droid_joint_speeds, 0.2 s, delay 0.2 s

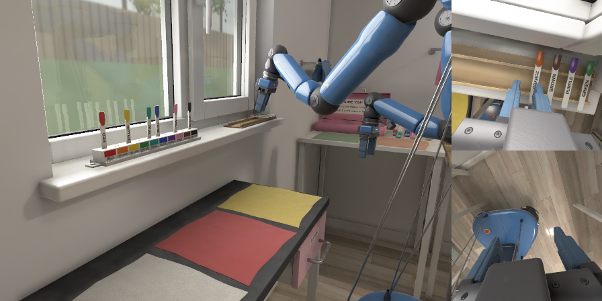R joints 10 -15 126 3 -111 -12, 333 -248 845, 1 5 -100, 6 -100 -5, 87. L joints -17 39 88 -11 -112 28, 655 83 1038, 29 10 -95, 29 -96 -1, 23. Torso joints 686. Base. Camera -218 1093 1163, 71 -66 -23, -68 -73 0

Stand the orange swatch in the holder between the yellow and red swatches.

[0.00, 0.00, -0.01, 0.00, 0.00, 0.00, 0.07, 0.01, 0.08, -0.28, 0.08, 0.09, 0.04, 0.75, 0.000, 0.000, 0.000, 0.00]
